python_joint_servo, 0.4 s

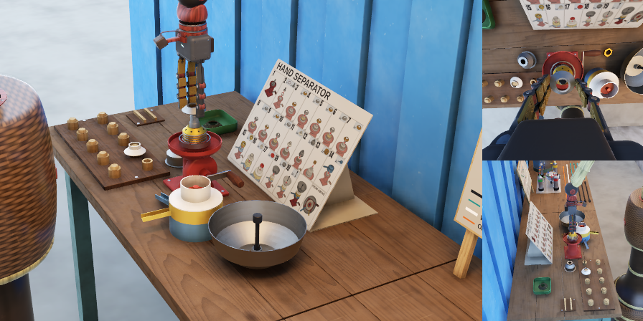R joints -10 22 38 89 0 31 8, 572 99 219, -1 0 -100, 4 -100 0, 56. Torso joints 372. Camera -122 -1538 956, 40 80 -45, 90 -45 1
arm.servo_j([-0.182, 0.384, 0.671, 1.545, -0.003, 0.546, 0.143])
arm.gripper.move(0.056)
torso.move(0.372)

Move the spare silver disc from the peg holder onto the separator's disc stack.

arm.servo_j([-0.181, 0.393, 0.675, 1.541, -0.013, 0.533, 0.150])
arm.gripper.move(0.048)
